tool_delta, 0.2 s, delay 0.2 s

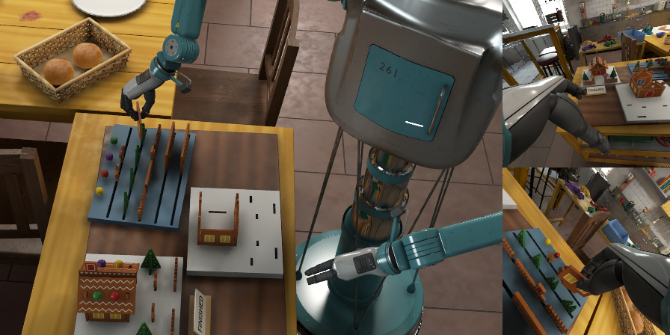R -172 1454 1482, -1 100 1, -98 -1 -20, 2, tips 15 38 125, 20 54 126, 4 55 125. L 286 1382 985, -20 87 46, 92 1 39, 96, tips 15 12 123, 21 -106 124, 4 -106 125. Base. Camera 1624, 6 74 67, 100 -8 0

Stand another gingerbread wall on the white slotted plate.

R557461489500501455498t501510497i500493498m500497499 L500500500 B500500500
